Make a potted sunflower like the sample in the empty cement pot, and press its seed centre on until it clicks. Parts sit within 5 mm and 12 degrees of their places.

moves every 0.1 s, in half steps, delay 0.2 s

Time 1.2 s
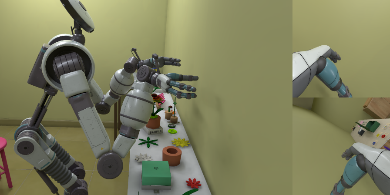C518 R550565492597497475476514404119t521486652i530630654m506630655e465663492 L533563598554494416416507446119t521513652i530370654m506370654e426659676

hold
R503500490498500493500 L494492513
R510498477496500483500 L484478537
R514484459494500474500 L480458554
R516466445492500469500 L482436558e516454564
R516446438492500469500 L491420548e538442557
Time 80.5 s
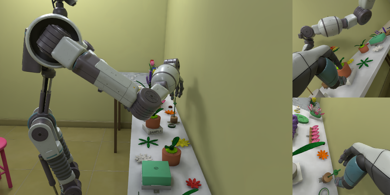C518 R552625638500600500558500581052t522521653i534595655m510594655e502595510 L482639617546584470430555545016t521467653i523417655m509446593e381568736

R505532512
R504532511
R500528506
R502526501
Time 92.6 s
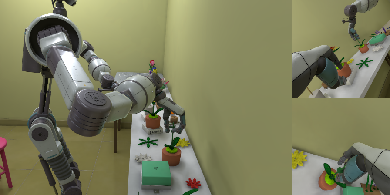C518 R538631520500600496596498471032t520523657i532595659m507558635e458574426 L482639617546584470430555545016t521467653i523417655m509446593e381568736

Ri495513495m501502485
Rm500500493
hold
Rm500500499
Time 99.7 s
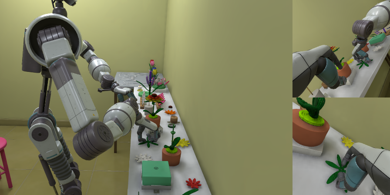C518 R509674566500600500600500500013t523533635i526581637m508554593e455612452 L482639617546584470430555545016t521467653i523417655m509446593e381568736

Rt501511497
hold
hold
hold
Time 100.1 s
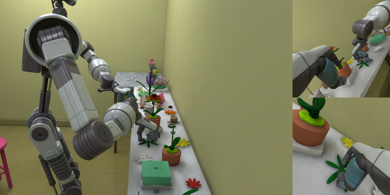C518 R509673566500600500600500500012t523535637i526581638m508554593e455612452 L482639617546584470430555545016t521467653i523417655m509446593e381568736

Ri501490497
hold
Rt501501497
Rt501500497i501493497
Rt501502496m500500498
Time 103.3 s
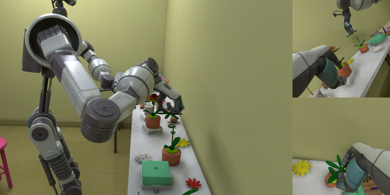C518 R534615528503600502589498454014t523533634i526580637m509554588e464583435 L482639617546583470430555545016t521467653i523416655m509446593e381567736

R510510479
hold
hold
hold
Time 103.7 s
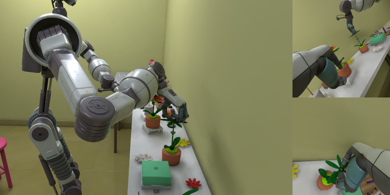C518 R537619518499600501583501444014t523533634i526580637m509554588e461581432 L482639616546584470430555545016t521467653i523417655m509446593e381568736

R498502499498500499500
R500506500495500496500
R499508502494500492500
R499510502495500490500
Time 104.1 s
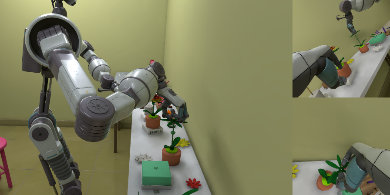C518 R537619518500600500583500444014t523533634i526580637m509554588e461581432 L482639617546584470430555545016t521467653i523417655m509446593e381568736

R499510502495500490500
R500512500
R500512500
R500512500
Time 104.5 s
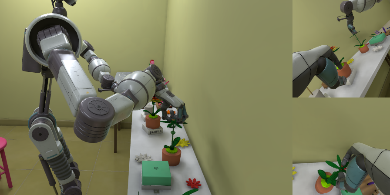C518 R537621518506600496582493444014t523533634i526580637m509554588e461582432 L482639617546584470430555545016t521467653i523417655m509446593e381568736

R500512500
R500510500
R500510500
R500510500
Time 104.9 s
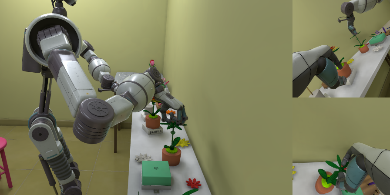C518 R537623518506600496582492444014t523533634i526580637m509554588e460583432 L482639616546584470430555545016t521467653i523417655m509446593e381568736

R500512500
R500512500
R500512500
R500510500
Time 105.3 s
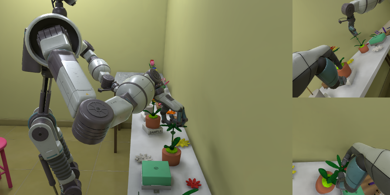C518 R537626518507600496582492444014t523533634i526580637m509554588e459584432 L482639617546584470430555545016t521467653i523417655m509446593e381568736

R500510500
R500510500e502500501
R500512500e502500501
R500512500e502500501
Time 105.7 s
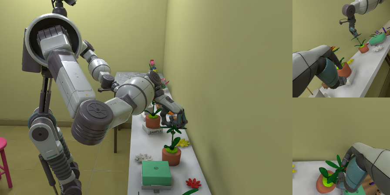C518 R537628518506600496582492444014t523533634i526580637m509554588e459585432 L482639617546584470430555545016t521467653i523417655m509446593e381568736

R500510500
R500510500
R500510500
hold
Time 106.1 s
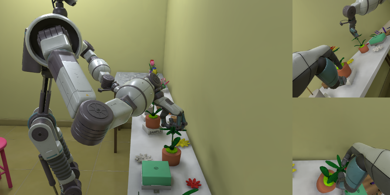C518 R537630518506600496582492444014t523533634i526580637m509554588e459585432 L482639617546584470430555545016t521467653i523417655m509446593e381568736

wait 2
Rt501503499i501495498m500500499
Rt501501499i500500498m500500501
Rt501498500i500505498m500500504
Rt501496501i499506498m500500505
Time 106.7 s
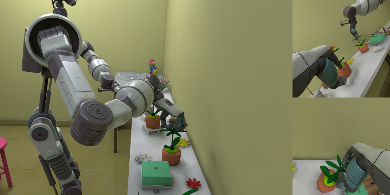C518 R537632518507600496582492444014t523533634i526580637m509555588e459585432 L482639617546584470430555545016t521467653i523417655m509446593e381568736

Rt501495501i499506499
Rt500496500
Rt500498499
Rt500499499
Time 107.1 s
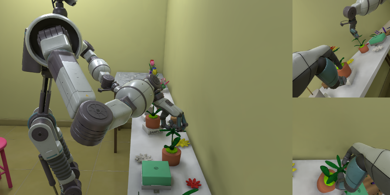C518 R537632518507600496582492444019t524530634i525586635m509554593e459585432 L482639617546584470430555545016t521467653i523417655m509446593e381568736

R500498500t500500499
Ri500499500
hold
hold
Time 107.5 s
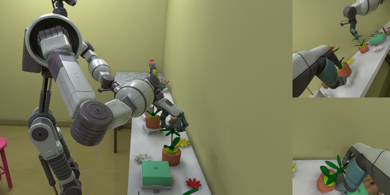C518 R537632518507600496582492444022t524528633i525587635m509554593e459585432 L482639616546584470430555545016t521467653i523417655m509446593e381568736

R500472500t501501500
R502444501t500501500i500498500
R507436511501502496500t500505500i501495500
R512452523504502493500
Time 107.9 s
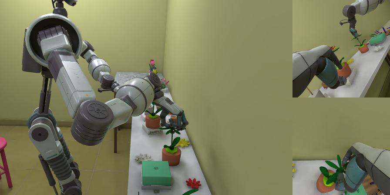C518 R537628518507600496582492444020t524529633i525586635m509554593e459585432 L482639616546584470430555545016t521467653i523417655m509446593e381568736

R531482550508504488500t500504500i501496500
R546514576510504488500e537560568
R549540587509504489500t500503500i500498500e536568578
R548550586509504489500e527564576
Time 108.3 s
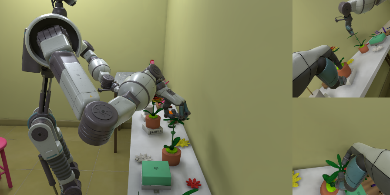C518 R540619523512599499581490442015t524532633i526582635m509554593e463587437 L482639616546584470430555545016t521467653i523417655m509446593e381568736

R540562582512506489500t501499499e515562571
R532570577513506488500t501500499i500497499m500500498
R521582568511504491500m500500496
R513590561508502494500
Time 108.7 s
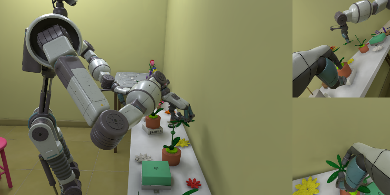C518 R552631544520598506577488438014t524533633i526582636m509554593e470601453 L482639617546584470430555545016t521467653i523417655m509446593e381568736

R509596555507502501500m500500497e491544548
R508598552506502505500e495538549
R508592549504502511500e498536551
R505584544504502514500e501532554
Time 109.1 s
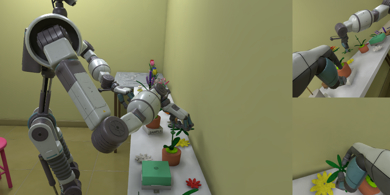C518 R555650557521597511576491436015t524533633i526581636m509555589e469612465 L482639617546584470430555545016t521467653i523417655m509446593e381568736

R507564535502502513500e502522544
R506544524501502508500e504514532
R502522513
hold
